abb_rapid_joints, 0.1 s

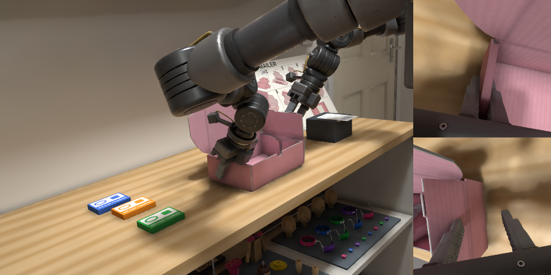R joints 76 40 -92 100 -47 -12 -43, 582 -157 104, 31 45 -84, 15 -89 -42, 55. L joints 66 20 -90 91 -62 -53 -33, 602 117 32, 57 -1 -82, 1 -100 2, 9. Torso joints 795. Base. Camera -101 793 384, 72 -65 -25, -68 -72 -9
T_ROB_R: MoveAbsJ [75.9,39.9,-91.8,99.5,-47.2,-12.2,-43.4], vmax, fine, tool0;
T_ROB_R: g_MoveTo 54.9;
T_ROB_L: MoveAbsJ [66.0,20.4,-89.6,91.2,-61.7,-53.3,-33.3], vmax, fine, tool0;
T_ROB_L: g_MoveTo 8.9;
Set_torso [795.4];
Set_base [0.0,0.0,0.0];

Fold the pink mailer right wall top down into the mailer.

T_ROB_R: MoveAbsJ [74.9,37.6,-90.6,98.7,-45.6,-11.4,-43.1], vmax, fine, tool0;
T_ROB_R: g_MoveTo 55.1;
T_ROB_L: MoveAbsJ [65.9,20.4,-90.2,91.3,-60.7,-54.2,-34.1], vmax, fine, tool0;
T_ROB_L: g_MoveTo 0.0;
